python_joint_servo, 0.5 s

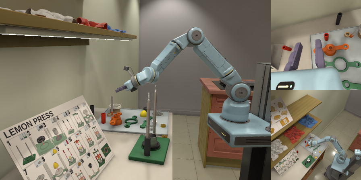R joints 10 38 19 101 54 -35 146, 748 -15 233, 87 -20 -45, -23 -97 0, 34. Torso joints 595. Base. Camera 733 1178 495, -6 -97 -22, -100 6 1
arm.servo_j([0.182, 0.660, 0.328, 1.757, 0.936, -0.615, 2.549])
arm.gripper.move(0.034)
torso.move(0.595)
base.move(0.000, 0.000, 0.000)

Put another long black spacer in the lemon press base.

arm.servo_j([0.259, 0.881, 0.283, 1.528, 0.885, -0.612, 2.561])
